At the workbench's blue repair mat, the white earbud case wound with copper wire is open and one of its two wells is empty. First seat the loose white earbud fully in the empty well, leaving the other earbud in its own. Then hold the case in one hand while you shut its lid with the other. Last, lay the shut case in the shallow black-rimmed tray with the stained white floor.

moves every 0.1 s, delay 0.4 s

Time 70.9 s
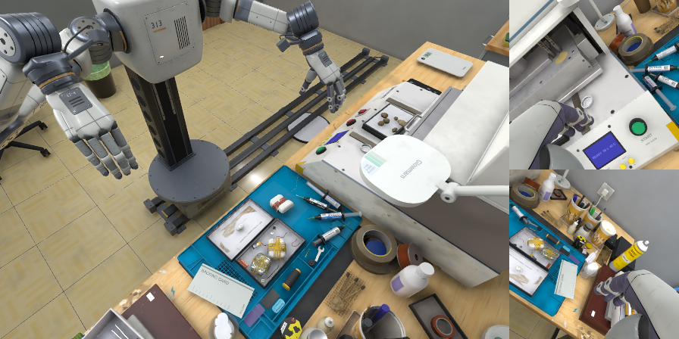C551 R427604344500600500573500431096t515488623i521606624m504606625r487607622l472604602e347609367 L545630421500600500428500569096t515512623i521394624m504394625r487393622l472396602e539620511

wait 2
Li501500500r500511501l500502501
Li502500500m501500500r500542494l502524507
Lm502500500r502564467l506554496
Li502500500r503553447l507562469
Lr502526452l504540454
Ll502514464
Lr500500493l501500484
Lr500500498l501500497
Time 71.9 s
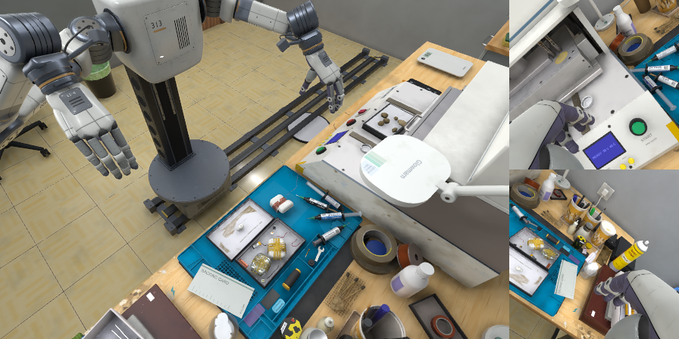C551 R427604344500600500573500431096t515488623i521606624m504606625r487607622l472604602e347609367 L545630421500600500428500569096t515512623i523395624m505394625r488435615l474420609e539620511

Rm500498500 Ll501500498
Ri498500500m500481499r500489501l500498501 Lr500499499l500500498
Ri496500500m500456485r500458494l502476507
Ri495500500m502444462r502436467l506446496 Ll500500498
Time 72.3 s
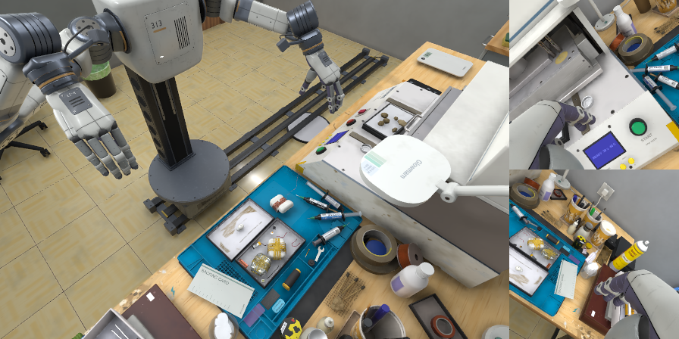C551 R427604344500600500573500431096t515488623i521606624m504606625r487607622l472604602e347609367 L545630421500600500428500569096t515512623i524395624m506394625r490460568l478462564e539620511

Ri496500500m502457456r503447447l507438468
Rm502480467r502475452l504460454
Rl502486464
Rm500498493r500500493
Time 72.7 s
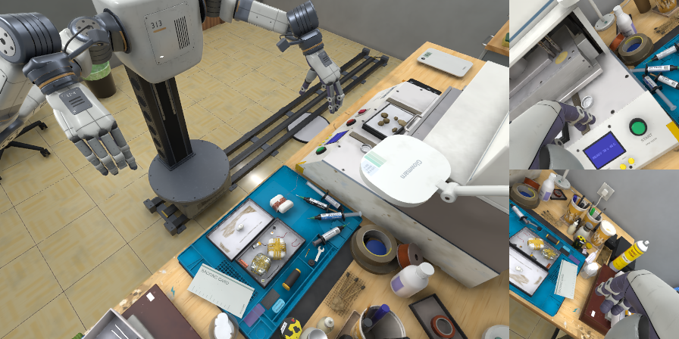C551 R427604344500600500573500431087t515488623i518605624m504575619r487580621l473591608e347609367 L545630421500600500428500569096t515512623i524395624m506394625r490460566l479461561e539620511

Rm500500495r500500498l501500497
Rl501500498 B500500495
Rr500500499l501500498 B500500481
Ll500499499 B500500463
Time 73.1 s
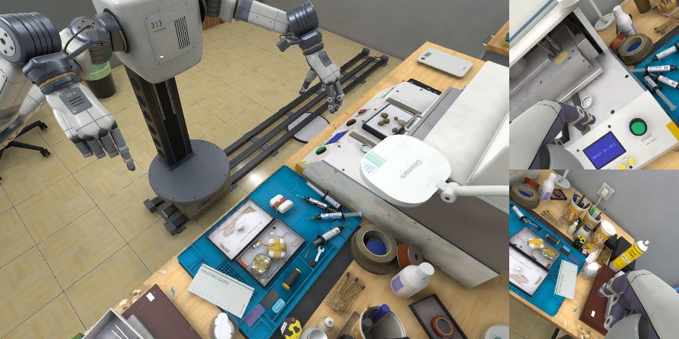C551 R427604344500600500573500431072t515488623i515605624m506543578r490540568l478538565e347609367 L545630421500600500428500569096t515512623i524395624m506394625r490460566l478461560e539620511

Rl500500498 B500500448
B500500438
B500500435
Rl500501499 B500500437
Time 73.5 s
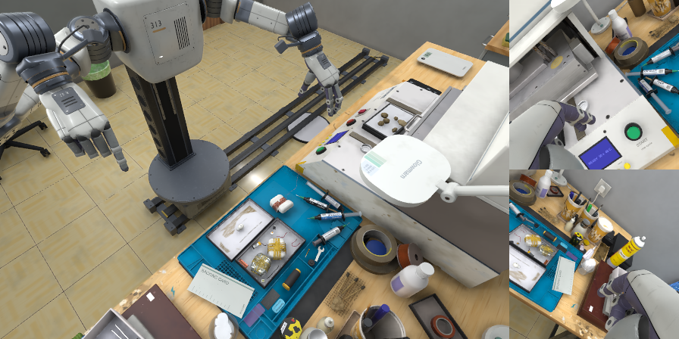C551 R422604343500600500570500429072t515488623i515605624m506544574r490540567l479538562e344609368 L542630416500600500430500571096t515512623i524395624m506394625r490460566l478461560e539620508

B500500447
B500500461
B500500480
hold
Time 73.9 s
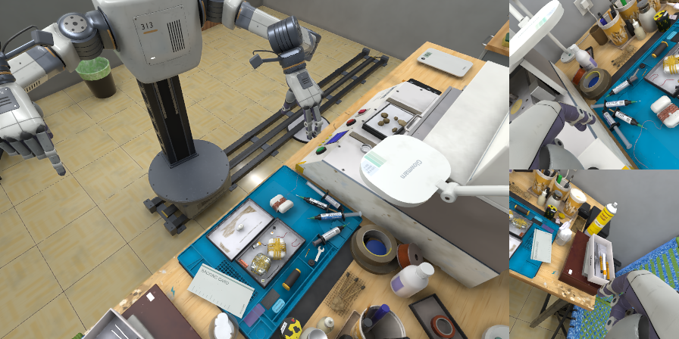C551 R393604343500600500556500417072t515488623i515605624m506544574r490540566l479538561e323609381 L525630393500600500444500583096t515512623i524395624m506394625r490460566l478461559e539620485

hold
hold
hold
hold
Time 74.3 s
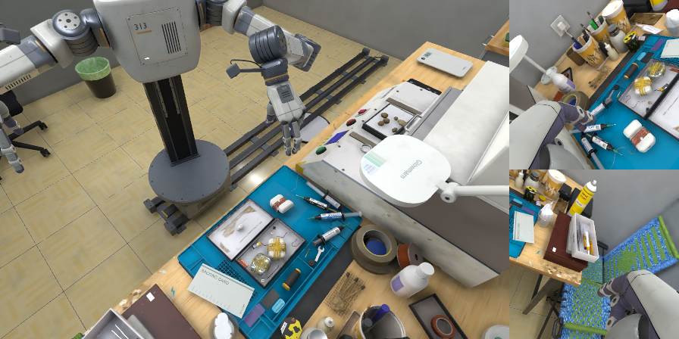C551 R378604345500600500548500412072t515488623i515605624m506544574r490540566l478539560e309609392 L514630381500600500453500588096t515512623i524395624m506394625r490460566l478461559e537620469

hold
hold
Rt500506502i500488502 L500504498499495500500t500494501i500509501m500507500
Rt500512501i500483499 L500508495499489500500t500488501i500515501m500512500
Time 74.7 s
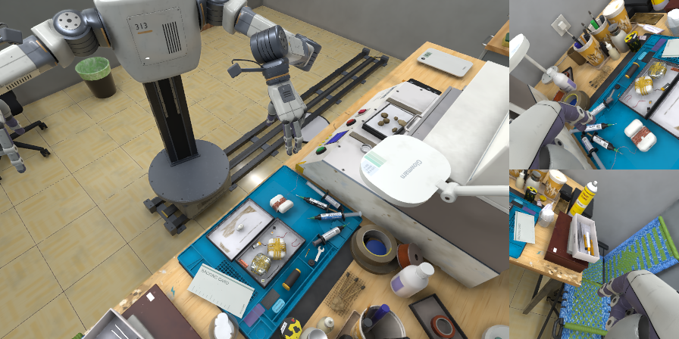C551 R379604345500600500548500412072t515488623i515605624m506544574r490540566l478539560e310609392 L514630382500600500452500588096t515512623i524395624m506394625r490460566l478461559e537620469

Ri500485497 L499514491498481501500t500488501i500514501m500512500
Rt500511499i500488488 L500519488497474501500t500487500i500511500m500512500
Rt500509495i501488484 L500522487496470501500t500488500i500504500m500512500
Rt500511489i501489487 L500522486496468500500t500494500i500504500m500510500
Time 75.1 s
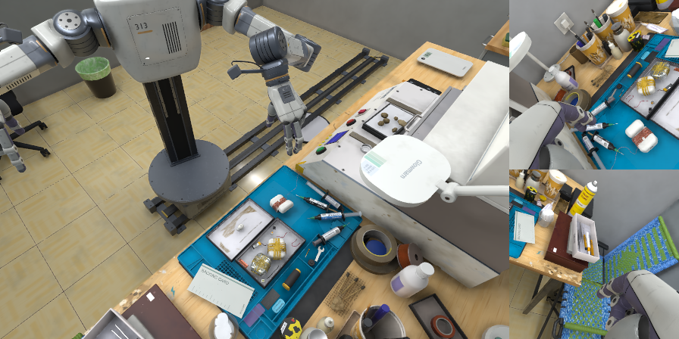C551 R379604345500600500548500412066t515490624i515599625m506544574r490540566l478539560e310609392 L514631381500600499448501586096t515509624i524400625m506397625r490460566l478461559e537620469

Rt501512484i501490493 L499521487496468500500t500494500i500504500m500505500
Rt501510486i501491498 L499520487496469500500m500502500
Rt501511492i501489500 L499521487495469500500t500494500i500501500m500502500r500500499e477507478
Rt501510497i501495500 L499521486495468501500t501483499i499507500m500509499r500500497l501500498e476504478
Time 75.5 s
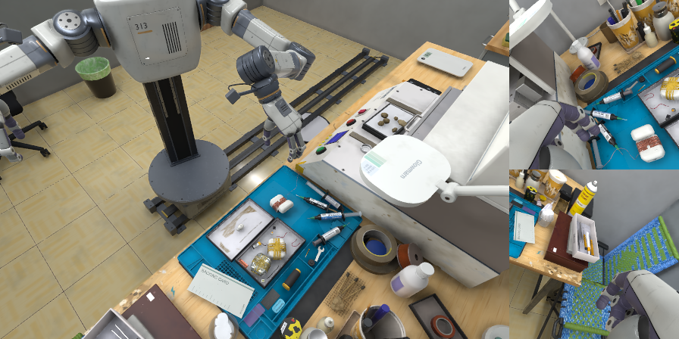C551 R379604345500600500548500412041t515505622i516579611m506544574r490540566l478539560e310609392 L515639376499600495420503560066t515493624i524413626m506413625r490460566l478461559e532624463

Rt501512499i500496500 L499522486496468501500t500494500i500503500m500503500r500500499l501500500e479493477
Rt500503499i501496498m500500499r500500499l500500499 L499522486496469501500t500504500i500501500m500498500r500500501e483482478
Rt500499500i500498500m500500501 L501523487496469500500e482480478
Rt500499500m500500501 L502524488496469500500i500498500e476488478
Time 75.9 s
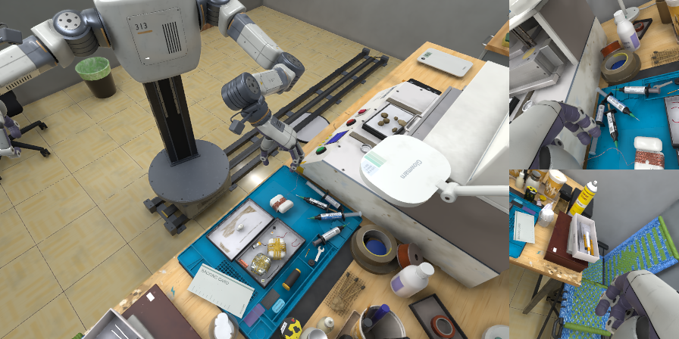C551 R379604345500600500548500412021t517519607i517567608m506544574r490540566l478539560e310609392 L514648371503599489402505519057t515488624i524416626m506417625r490460566l478461559e523628454

Rt500503500m500500501l501500500 L502526490496469501500e471497480
Rr500500501 L502527491495470501500
Rt500504499i500496499m500500499r500501500 L502522494496477501500
Rt501510496i502489495m500500497r500501498l500500498 L501515497498485500500
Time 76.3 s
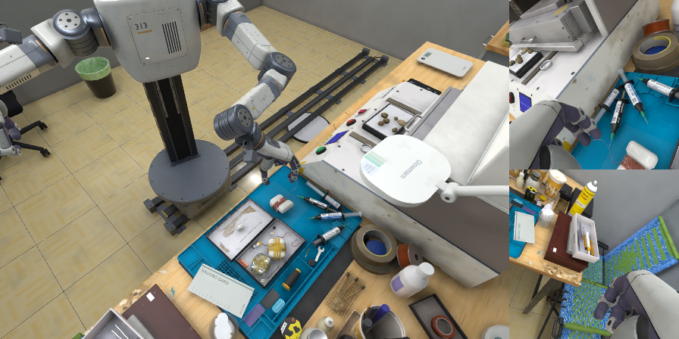C551 R379604345500600500548500412014t517524606i518564607m506543574r490540566l478539559e310609392 L515657365508599485403504474055t515488624i524418626m506417625r490460566l479461559e514623444

Rt500502499i500498499m500501500r500501500l500499500 L501507499499492500500
Rt500499501i499504501m500500501r500500501l500500501
hold
Rm500500501
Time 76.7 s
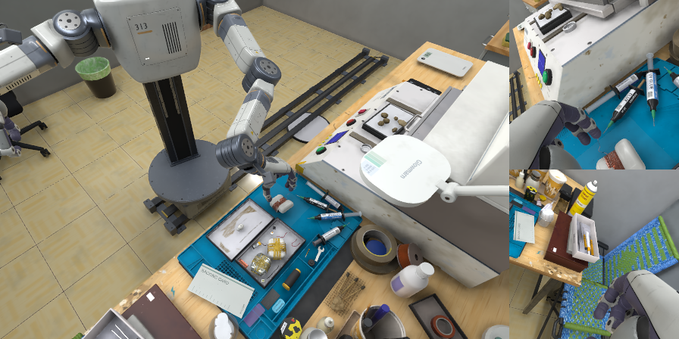C551 R379604345500600500548500412010t517529606i518563608m506543574r490540566l479539559e310609391 L516667362512598484420500440057t515489624i523418626m506417625r490460566l479461559e502623436

hold
L500503499
L501509499
L501516499
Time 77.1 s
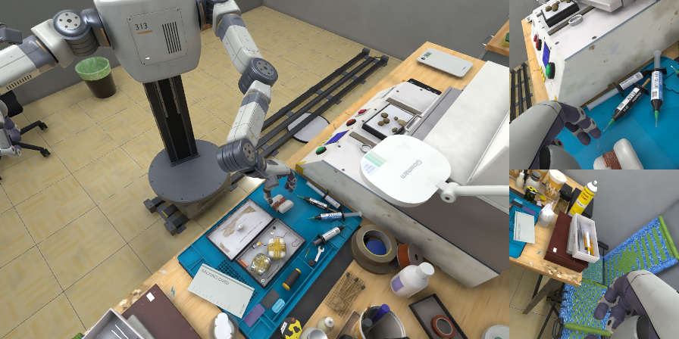C551 R379604345500600500548500412009t517530606i518564608m506543574r490540566l479539560e310609392 L516668361513598484423500437057t515489624i523418626m506417625r490460566l479461559e499623435

L501521500
L500521500
L500516500
L500510500
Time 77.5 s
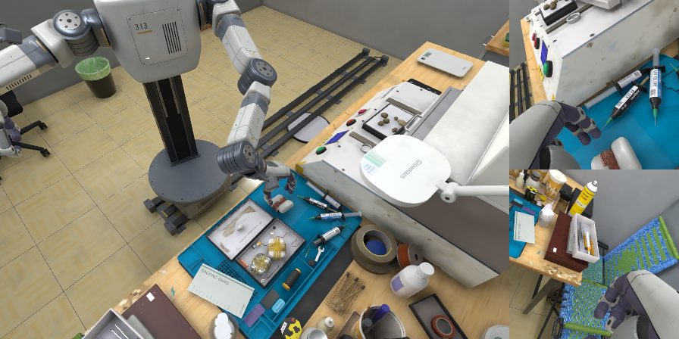C551 R379604345500600500548500412010t517529606i517565608m506544574r490540566l479539560e310609392 L516670361513598484422500437057t515489624i523418626m506417625r490460566l479461559e499623435

hold
hold
Lt500494500i500505500m500505500
hold
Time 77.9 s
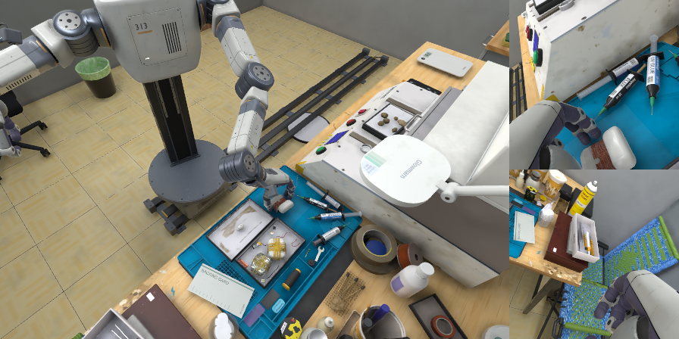C551 R379604345500600500548500412010t517529606i517565608m506544574r490540566l479539560e310609392 L516678361513598484422500437057t515489624i523418626m506417625r490460566l479461559e497626435

Lt500494500i500505500
Lt500496500i500505500m500505500
Lt500496500i500506500m500505500
Lt500501500i500503500
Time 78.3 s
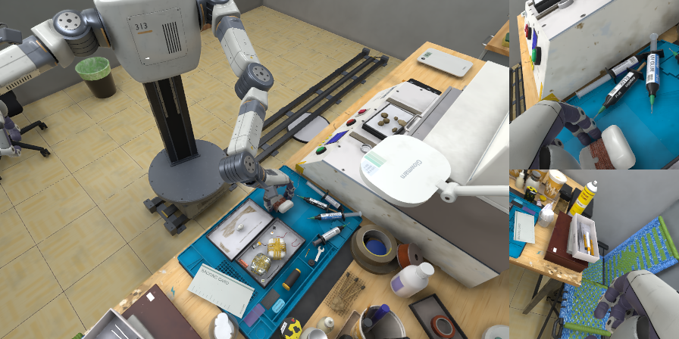C551 R379604345500600500548500412010t517529606i517565608m506544574r490540566l479539560e310609392 L516678361513598484422500437053t515487624i523420626m506419625r490460566l479461559e497627435

Lt500496499i500503499m500502499
Lt501484497i499507498m500506498r500500498l500500498
Lt502473494i499512497m500510497r500500497
Lt502471493i499514497m500512496l501500497
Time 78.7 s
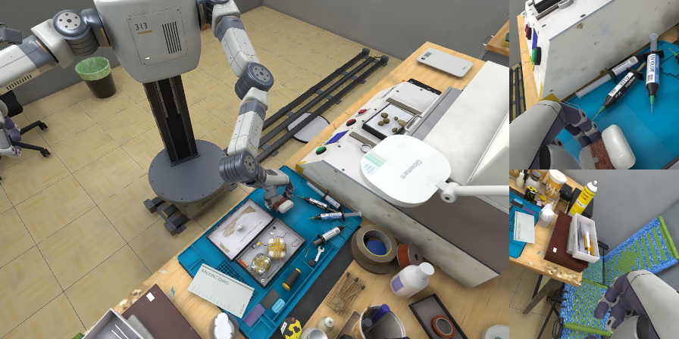C551 R379604345500600500548500412010t517529606i517565608m506544574r490540566l479539560e310609392 L516678361513598484422500437045t515484625i524425626m506424625r490460566l479461559e497627435

Lt502471493i499515497m500514496r500500497
Li499516497r500500497l501500498
Ll500500498
Li498515497r500500497l500500498
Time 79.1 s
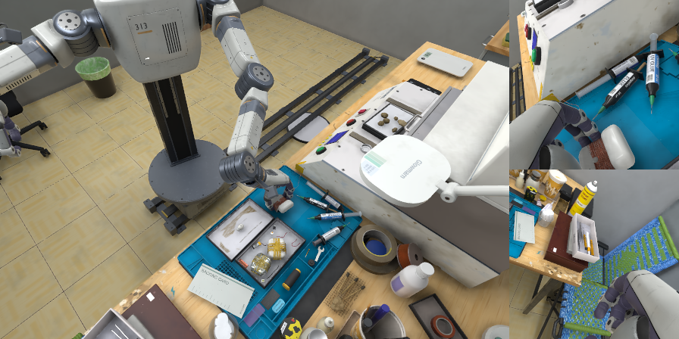C551 R379604345500600500548500412010t517529606i517565608m506544574r490540566l479539560e310610392 L516678361513598484422500437042t515482624i524425625m506425625r490460564l479461558e497627435

hold
Lt503471492r500499497l500499498
L500496500499500501500
L500488502497501501500
L500479504494503503500r500499498l500499498
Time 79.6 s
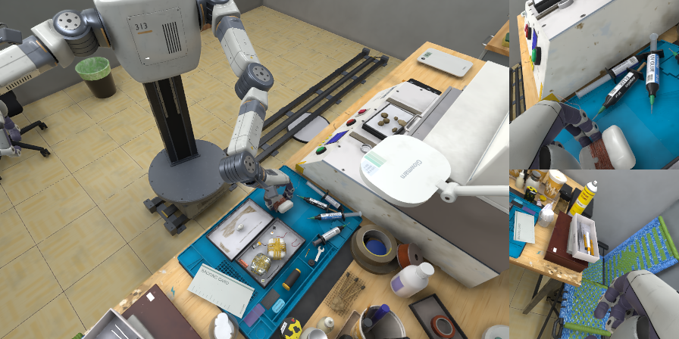C551 R379604345500600500548500412010t517529606i517565608m506544574r490540566l479539560e310609392 L516678361513598484422500437041t515482624i524426625m506426625r490460560l479460555e497627435

L500472506490505506500e536500520
R504502500 L499470508485507508500
R511506500500499500500 L498471509480509510500r499499499l500499499
R522514499500497500500 L496475510477510512500
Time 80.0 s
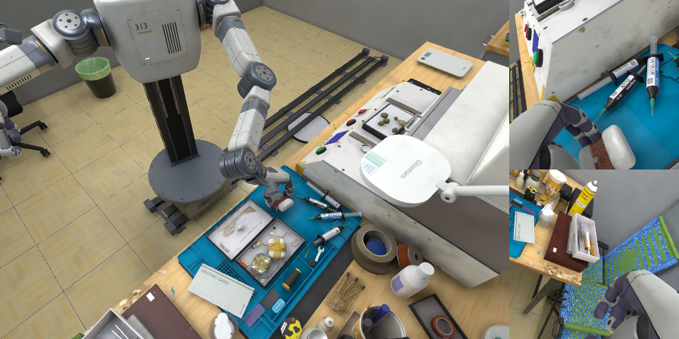C551 R379604345500600500548500412010t517529606i517565608m506544574r490540566l479539560e310609392 L516675361512597481422497438041t515482624i524426625m506425625r490459558l479459553e499627436

R533521497500495500500 L497476510475511514500
R541527496500494500500 L496477509474512514500
R546529496500494500500 L496478509474512514500
R546529496500494500500 L496479508474512513500
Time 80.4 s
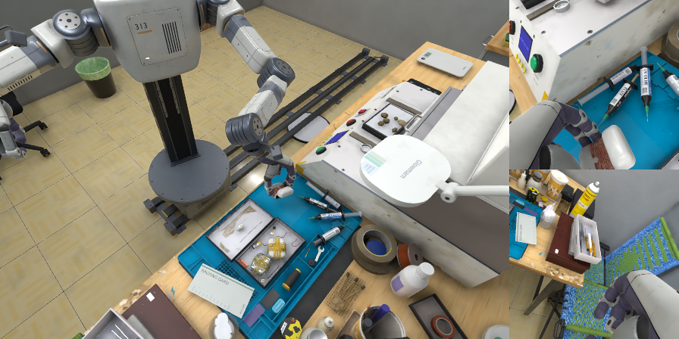C551 R382606345500600500549500413010t517529606i517565608m506544574r490540566l479539560e311610391 L515663364497591458417474450041t515482624i524426625m506425625r490458556l478458551e514629447

R547529496500493500500 L496479508474512513500e518516546
R547530496500493500500 L496479508474512514500
R546530496499494500500 L496479507474512514500
R546530496499494500500 L496480506474512514500
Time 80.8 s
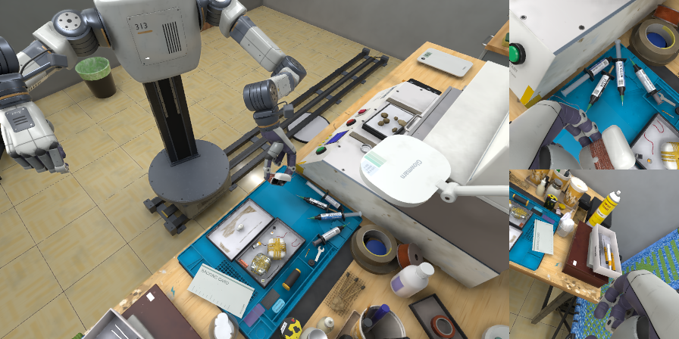C551 R399617343500600500556500417010t517529606i517565608m506544574r490540566l479539560e320616385 L512653367473567431419445479041t515482624i524426625m506425625r490458556l478458551e527637465

R546529496500493500500e534518493 L496479506474512513500
R547529496500493499500 L496479506474511513500
R547529496500494499500 L495479506474511513500
R546530496499494500500 L496481505478510512500
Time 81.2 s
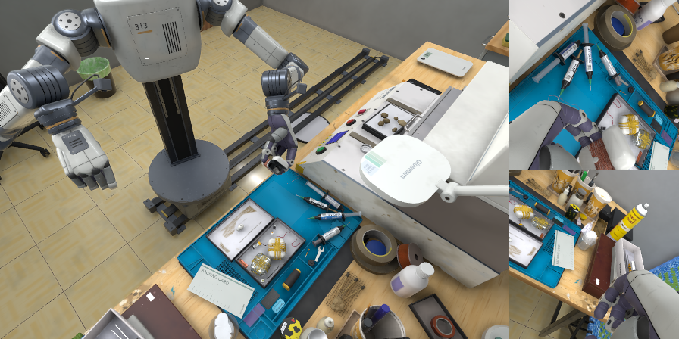C551 R418629342500600500563500423010t517529606i517565608m506544574r490540566l479539560e333623380 L509642369450531419431430516041t515482624i524426625m506425625r490458556l478458551e532644483

R546529496499494500500 L498485503484507509500
R546530496500493500500 L499491501490504505500t504471492r500499500
R546529496500493500500e537511501
R546529496499494499500e538511503
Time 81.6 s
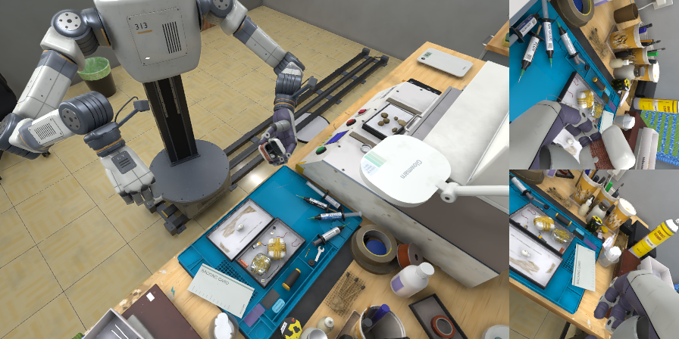C551 R438641341500600501570501429010t517529606i517565608m506544574r490540566l479539560e347629378 L507632372435491424449431552041t515482624i524426625m506425625r490458556l478458551e531650496

R547529496499494499500e538507503
R546530497500494500500e534497501
R544532497500494500500e534496502
R539533499499496499500e531498504
